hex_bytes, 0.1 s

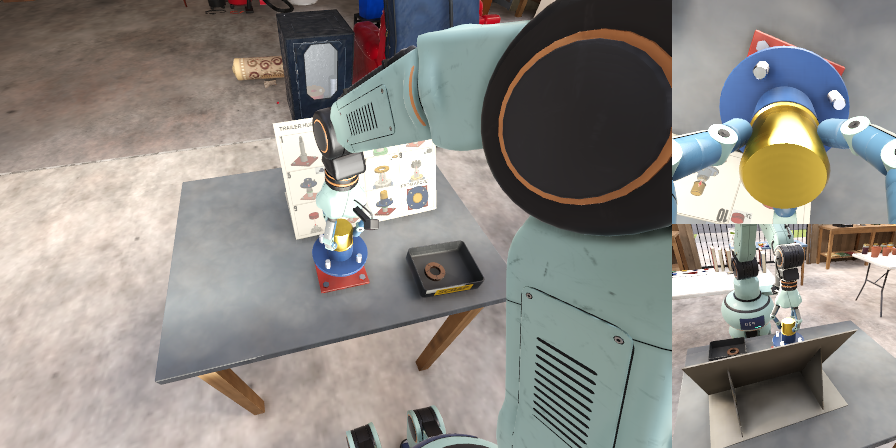R 10 505 397, 0 100 0, -100 0 -9, 50, tips 0 -33 146, 29 18 147, -28 17 146. Base. Camera 650, 0 77 64, 100 0 0

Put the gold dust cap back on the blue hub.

8008047F3800800800BFB8007F1807800800800800800800800800800
